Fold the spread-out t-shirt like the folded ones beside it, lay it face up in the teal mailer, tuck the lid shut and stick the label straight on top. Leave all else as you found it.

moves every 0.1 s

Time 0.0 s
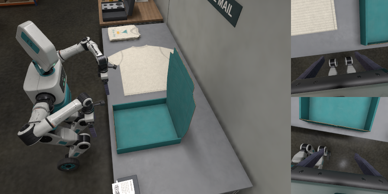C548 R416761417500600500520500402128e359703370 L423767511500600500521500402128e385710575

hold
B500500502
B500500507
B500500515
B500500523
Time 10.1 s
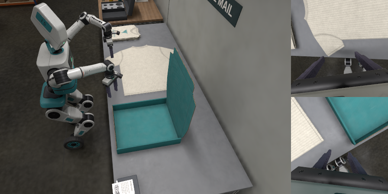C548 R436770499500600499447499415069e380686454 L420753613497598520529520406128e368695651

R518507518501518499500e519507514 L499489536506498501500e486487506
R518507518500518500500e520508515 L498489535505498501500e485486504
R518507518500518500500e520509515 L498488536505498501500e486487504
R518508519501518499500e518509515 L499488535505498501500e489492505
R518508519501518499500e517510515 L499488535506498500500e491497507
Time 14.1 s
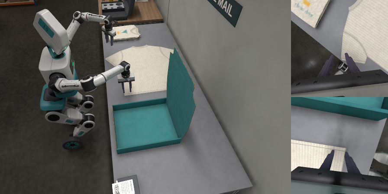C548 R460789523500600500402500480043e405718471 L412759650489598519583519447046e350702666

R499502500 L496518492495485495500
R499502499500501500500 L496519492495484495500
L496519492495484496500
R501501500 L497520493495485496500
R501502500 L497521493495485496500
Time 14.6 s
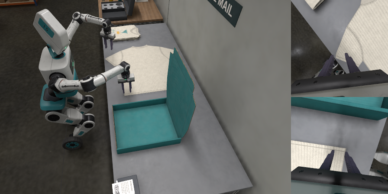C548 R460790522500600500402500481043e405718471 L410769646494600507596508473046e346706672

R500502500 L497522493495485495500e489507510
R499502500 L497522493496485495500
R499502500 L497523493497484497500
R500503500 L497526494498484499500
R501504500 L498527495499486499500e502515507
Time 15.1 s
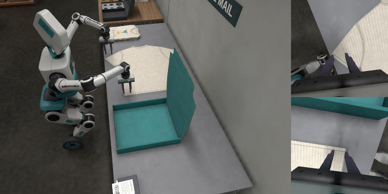C548 R460791522500600500402500481043e406718471 L408783642499600500600501503046e342710677

R500504500 L498526496499488499500
R500503500 L498521496500490500500
L499515497500493500500
R500501500 L499508499
hold
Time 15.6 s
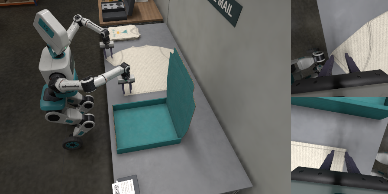C548 R460793522500600500402500481043e406719471 L407793640500600500598500519046e343715678

hold
hold
R500501500 L501500500
R500502500 L501501500
R500503499500501500500 L500503499
R500504499 L500504499
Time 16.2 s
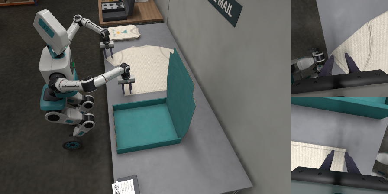C548 R460793522500600500402500481043e406719470 L407793640500600500598500519046e343715679

R500504500 L500505500
R500504500 L500505500
R500504500
R500504500 L500503499
hold
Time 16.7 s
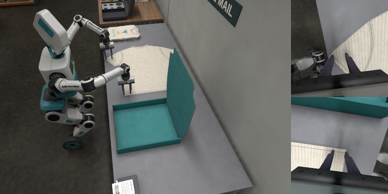C548 R460794522500600500402500482043e406719470 L407795640500600500598500519046e344716679

R500504500
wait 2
R500504500501500500493 L500503500500500500490
L500503500500500500490
R500504500500500501500 L500503500500500500490
R500504500500500501504
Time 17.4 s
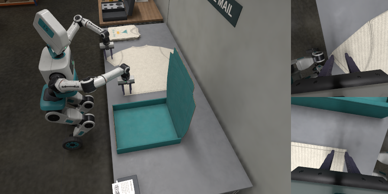C548 R460794522501600501402501482037e406720470 L407795640500600500598500519040e344716679

hold
hold
R500504500499500501492 L501503500500500501492
hold
R500504499500500501500
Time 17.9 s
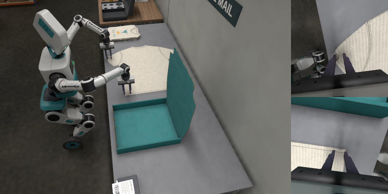C548 R460794522501600500402501482037e406719470 L407795640500600500598500519029e344716678

hold
hold
R499504500 L500503501
R499504500500500501492 L500503501500500500492
hold
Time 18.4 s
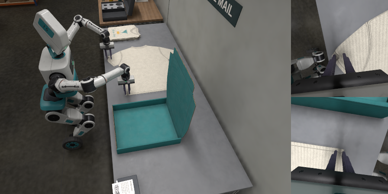C548 R460794522501600501402501482021e406720470 L407795640500600500598500519028e344716678

hold
hold
R499504499500500501490 L500503500501500500492
R499504499500500501490
hold
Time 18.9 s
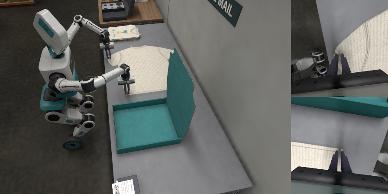C548 R460794522501600501402501482011e406720470 L407795640500600500598500519013e344716678

hold
R500504500499500501494 L500503500500500500494
R500504500499500501494 L500503500500500500494
R499504499500500501494
hold
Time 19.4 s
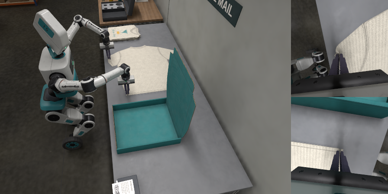C548 R460794522500600501402501482005e406720470 L407795640501600500598499519005e344716678

hold
hold
hold
R500504500500500500490
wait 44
R498501499 L498499500
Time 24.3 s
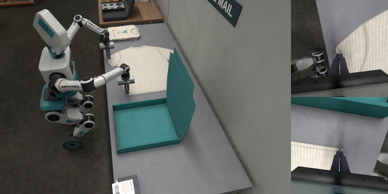C548 R460794522501600501402501481004e406719470 L407795640501600500598499519005e344716678

R495498498 L495496500500500501500
R491495498 L492494499500500501495
R489494498 L489493497500500501500
R486496497 L486496496499500502500
R484499496 L483499496499500503500
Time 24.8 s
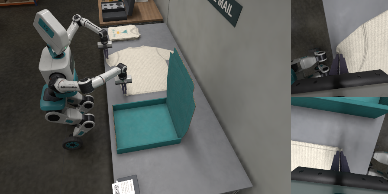C548 R454792521501600501402501481004e403717466 L401792638498600500598502519003e341715680

R482500496e494500488 L481500496499500504500
R481500496 L480500496499500504500e492498502
R480500496e492494490 L480500496499500504500
R479500496e491489492 L479500496499500504500
R478500496 L478500496499500504500
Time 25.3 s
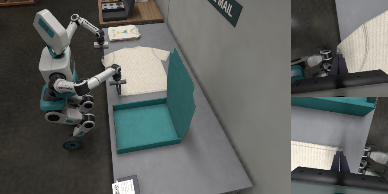C548 R443792519501600501402501481004e398715459 L390792636492600498598509519003e336715681

R477500495 L477500496500500504500
R476500495 L476500495500501503500
R476500495 L475500495499501503500
R475500495 L474500495499500504500
R473500495 L474500495499500504500
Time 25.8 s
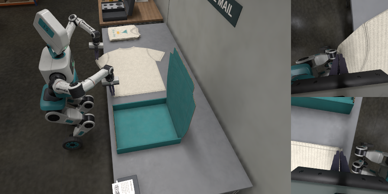C548 R429792516501600501402501481004e392713452 L377792634486599497597514518003e330717684

R472501495 L473500495499500504500
R471500495e491503489 L472500495499500504500
R473500495e491504489 L473500495499500504500
R476500495e492503491 L476500496500500503500
R481500497 L482500497500500503500
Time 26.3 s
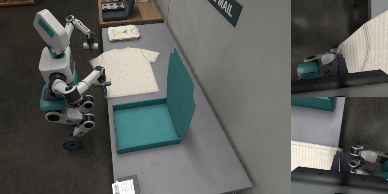C548 R415792514501600501402501481004e387714445 L362792631481598496596520518003e323721687

R487500498 L488500498
R494501499 L494500499
hold
R500500500 L500500500
hold
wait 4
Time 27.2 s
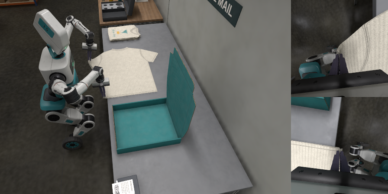C548 R412792513501600501402501481004e385714444 L360792631479598496596521518003e322722687

R500499500500500501500 L500495500
R500497500 L501489500
R501494500499500501500 L503482500
R502493500499500502500 L504477501500500500500e499489496
R502492500 L507473502e500487495
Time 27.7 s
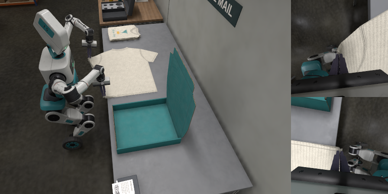C548 R413790513498600500402498481004e386713444 L362783631480598496596520518003e321719686

R503491501500500502500 L510470502e503487495
R505491501499500502500 L514471503e507485493
R506492501499501503500 L518472503500500500500
R507493502 L521475504
R507494501500500502500 L524477505
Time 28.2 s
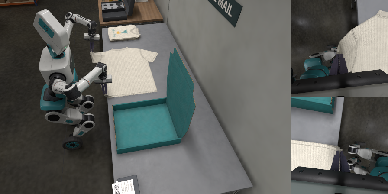C548 R416785514494600499402494482004e387711447 L371767633480598496596520518003e325711683

R508494501499500502500 L526479505
R509494502499500502500 L528482505
R510495502500500502500 L529485506
R510497502500500502500 L530487506501500499500
R510498502500500502500 L532490506e517490487
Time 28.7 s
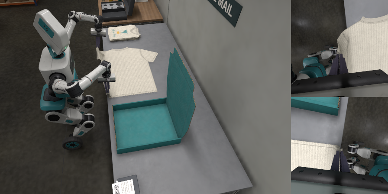C548 R421783515490599499402490482004e390710451 L387758636480598496596520518003e335705676

R510498502499500502500 L532493507500500499500
R511498502499500502500 L533495507
R511498502 L533497507
R510500502500500502500 L533499506
R510501502500500502500 L533502506
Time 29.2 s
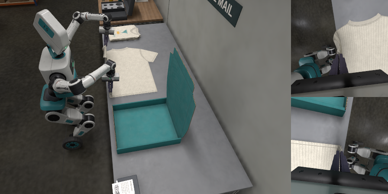C548 R427782516486599498403486482004e393709456 L406756640480598495596520518003e348703669

R511502502499500502500 L533505507
R510502502499500502500 L532508507e522502484
R510503502 L532510506
R510503502500500502500e507506507 L531511506501500498500
R510505501 L530515506
